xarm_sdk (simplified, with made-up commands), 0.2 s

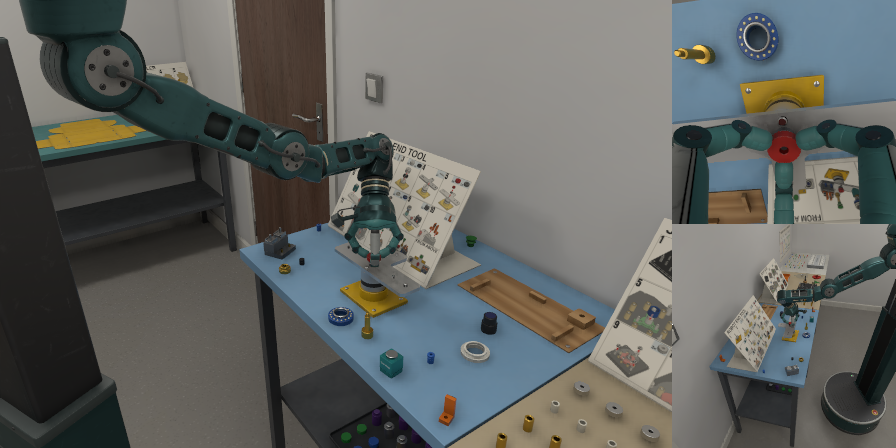R 543 -181 949, -1 -1 -100, 88 48 -1, 26, tips 0 -22 135, 19 11 136, -18 11 135. Base. Camera -353 -639 1529, 76 47 -44, 52 -85 -2
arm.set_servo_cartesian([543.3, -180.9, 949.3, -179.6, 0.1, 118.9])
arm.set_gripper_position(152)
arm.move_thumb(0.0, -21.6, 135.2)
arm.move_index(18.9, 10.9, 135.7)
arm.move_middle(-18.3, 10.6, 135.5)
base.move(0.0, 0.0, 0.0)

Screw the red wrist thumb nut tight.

arm.set_servo_cartesian([544.3, -180.8, 949.1, -179.8, 0.0, 119.0])
arm.set_gripper_position(164)
arm.move_thumb(0.0, -23.5, 135.4)
arm.move_index(20.2, 11.6, 135.8)
arm.move_middle(-19.4, 11.1, 135.6)
